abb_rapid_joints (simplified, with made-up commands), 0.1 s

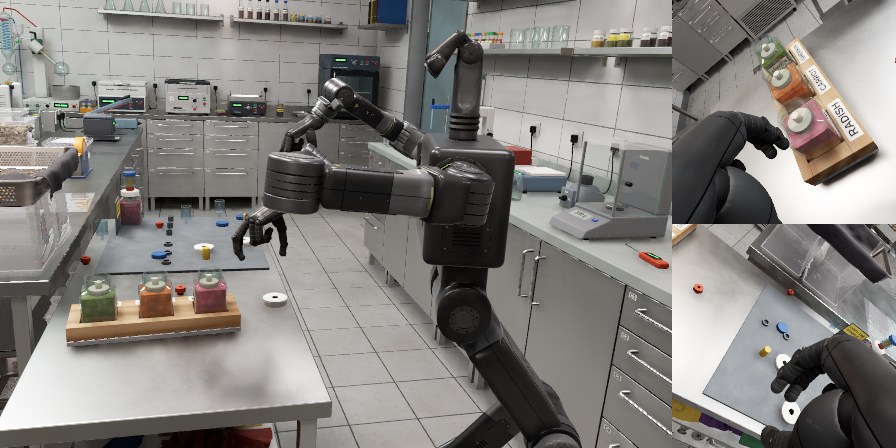R joints 88 80 -57 119 -91 83 -155, 398 -339 303, 0 0 -100, 97 25 0, 30, tips 15 25 125, 24 69 126, 6 69 125, -10 40 66, -21 39 60. L joints 98 27 -94 121 62 -103 115, 417 82 172, 0 0 -100, -91 -41 0, 78, tips 15 0 124, 24 -94 125, 6 -93 125, -10 -40 66, -21 -39 59. Torso joints 332. Base. Camera 175 1322 585, 6 -96 -26, -100 -8 5
T_ROB_R: MoveAbsJ [88.0,80.1,-57.0,118.9,-91.3,82.9,-155.0], v10, fine, tool0;
T_ROB_R: g_MoveTo 29.7;
T_ROB_R: Set_thumb [14.8,24.6,124.6];
T_ROB_R: Set_index [24.0,69.3,125.7];
T_ROB_R: Set_middle [5.9,69.4,125.3];
T_ROB_R: Set_ring [-10.0,40.0,65.9];
T_ROB_R: Set_little [-21.3,38.9,59.8];
T_ROB_L: MoveAbsJ [97.7,27.5,-94.2,121.0,61.6,-102.9,114.7], v10, fine, tool0;
T_ROB_L: g_MoveTo 78.1;
T_ROB_L: Set_thumb [15.2,-0.5,124.4];
T_ROB_L: Set_index [23.9,-93.7,125.3];
T_ROB_L: Set_middle [6.1,-93.4,125.3];
T_ROB_L: Set_ring [-9.6,-40.3,66.3];
T_ROB_L: Set_little [-20.8,-39.1,59.5];
Set_torso [331.9];
Set_base [0.0,0.0,0.0];

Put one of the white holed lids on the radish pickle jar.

T_ROB_R: MoveAbsJ [88.1,80.0,-57.0,118.9,-91.4,83.0,-155.0], v300, fine, tool0;
T_ROB_R: g_MoveTo 30.1;
T_ROB_R: Set_thumb [15.0,24.3,125.0];
T_ROB_R: Set_index [24.0,69.4,125.7];
T_ROB_R: Set_middle [5.8,69.5,125.4];
T_ROB_R: Set_ring [-10.3,40.8,65.3];
T_ROB_R: Set_little [-21.0,38.9,59.9];
T_ROB_L: MoveAbsJ [97.7,27.6,-94.2,121.0,61.5,-102.8,114.7], v300, fine, tool0;
T_ROB_L: g_MoveTo 77.9;
T_ROB_L: Set_thumb [15.3,-0.8,124.1];
T_ROB_L: Set_index [23.9,-93.8,125.2];
T_ROB_L: Set_middle [6.1,-93.8,125.3];
T_ROB_L: Set_ring [-9.7,-40.4,66.4];
T_ROB_L: Set_little [-21.4,-39.1,59.5];
Set_base [-3.9,-10.5,-5.0];
